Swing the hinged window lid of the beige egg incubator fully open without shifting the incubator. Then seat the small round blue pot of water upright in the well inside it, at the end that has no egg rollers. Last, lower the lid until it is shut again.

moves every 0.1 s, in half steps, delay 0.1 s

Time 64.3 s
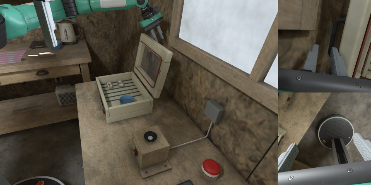C534 R452527314500600500458500409110e396484239 L527567476540591492412536467025e413531484

L466500474488500535500
L465498476488500533500
L465498480490500531500
L469496484492500527500
L477498485493500520500
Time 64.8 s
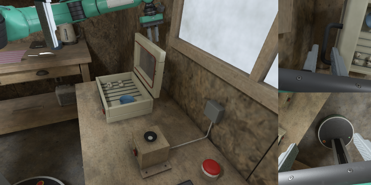C534 R452527314500600500458500409110e396484239 L520568470514598483406507465025e421535480

L483498489495500516500
L496498500
L509502512498500502500
L508510508
L502520498
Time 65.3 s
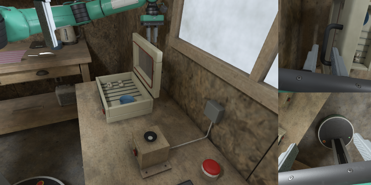C534 R452527314500600500458500409110e396484239 L519569470504598479406496466025e426537477

L498522494
L496518494
L496510496
hold
hold
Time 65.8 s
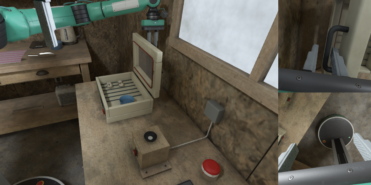C534 R452527314500600500458500409110e396484239 L519574470504598479406497466025e425537477

hold
hold
hold
L494496498
hold
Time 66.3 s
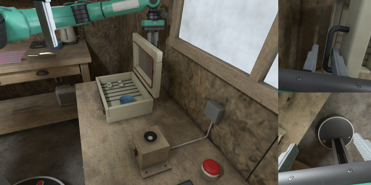C534 R452527314500600500458500409110e396484239 L519574470504598479406497466025e425537477

hold
hold
L496496498500500500482
hold
hold
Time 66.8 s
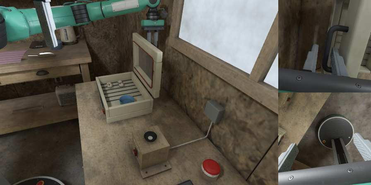C534 R452527314500600500458500409110e396484239 L519574469504598479406497466013e425537478

hold
L486494495
L465490488
L439490478502498498500
L416492469502498496500
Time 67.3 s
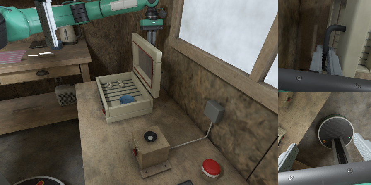C534 R452527314500600500458500409110e396484239 L515573468505598480406497466010e417533482

L404500465e410456535
L402508466498498498500
L406518465498498498500
L406526465500498498500
L408534467500498498500
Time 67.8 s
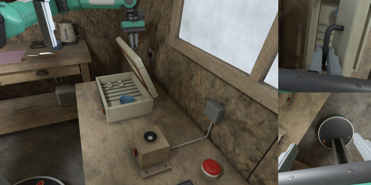C534 R452527314500600500458500409110e397485239 L490575459508598481406501467010e392521489

L412542469500498498500
L418550471500498498500
L422558472500498498500
L428564476500498496500e456488499
L435570478e462492500
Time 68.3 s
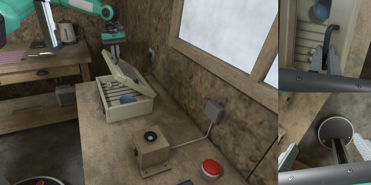C534 R452527314500600500458500409110e397485239 L469589451511598482406505466010e375514490

L441574481500498498500e478494499
L447578483502498498500e494492498
L457570488502500498500e502498500
L471552492500500498500
L480536495
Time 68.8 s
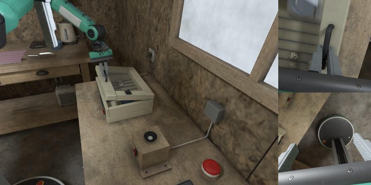C534 R452527314500600500458500409110e397485239 L456610446515597483406508466010e373512489

L486526497
L488522499
L490518501502500500500
L492512500
hold
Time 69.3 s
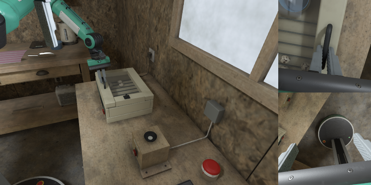C534 R452527314500600500458500409110e397485239 L454617446516597483407509466010e375513490

hold
hold
L494498502500500500530
hold
hold
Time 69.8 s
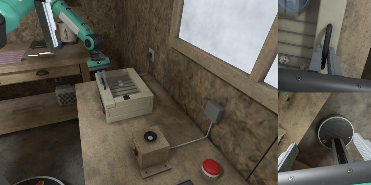C534 R452527314500600500458500409110e397485239 L453618446516597483407509466040e375513490

hold
L498488500
L496470502
L490448505
L482426507e453484493
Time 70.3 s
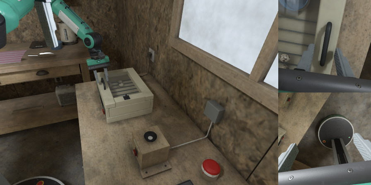C534 R452527314500600500458500409110e397485239 L453613446516597483407509466040e371511489

L478414503e443484491
L476412497e447484489
L478426493e457486490
L484448493
L490470495
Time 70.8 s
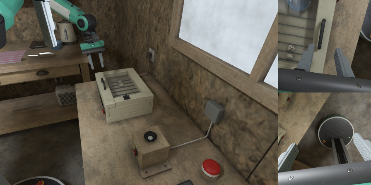C534 R452527314500600500458500409110e397485239 L447592446516597484407509466040e357506486

L494486498
hold
hold
hold
hold
